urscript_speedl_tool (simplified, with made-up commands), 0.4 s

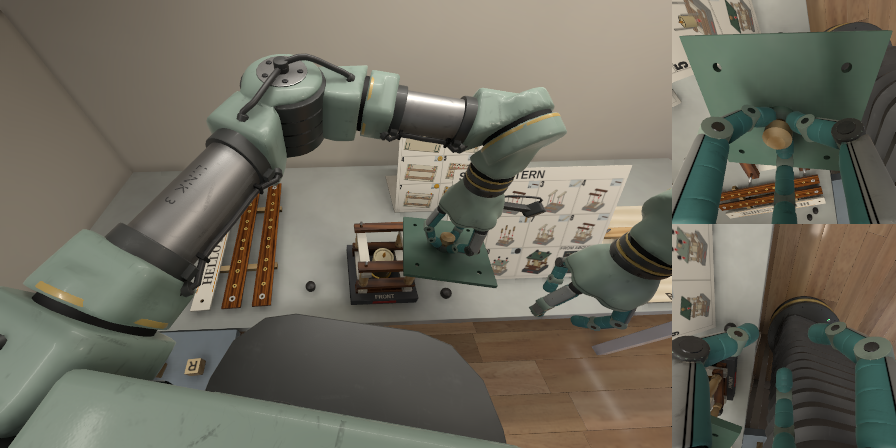R 386 426 165, 0 100 -1, -26 -1 -96, 53, tips 0 -35 147, 30 17 147, -30 17 147. L 219 397 278, 0 100 0, 30 -1 -95, 15, tips 0 11 145, 16 -8 146, -16 -8 146. Base. Head 8 50. Camera 1425, 0 77 63, 100 0 0

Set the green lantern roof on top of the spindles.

right: speedl(in_tool([0.000, 0.000, 0.000, 0.00, 0.00, 0.00]), a=5)
right: rq_move(159)
right: set_thumb([0.000, 0.000, 0.000])
right: set_index([0.000, 0.000, 0.000])
right: set_middle([0.000, 0.000, 0.000])
left: speedl(in_tool([-0.059, -0.054, 0.005, 0.08, 0.02, -0.16]), a=5)
left: rq_move(254)
left: set_thumb([0.000, 0.000, 0.000])
left: set_index([0.000, 0.000, 0.000])
left: set_middle([0.000, 0.000, 0.000])
set_base([0.000, 0.000, 0.000])
set_head([0.00, 0.00])
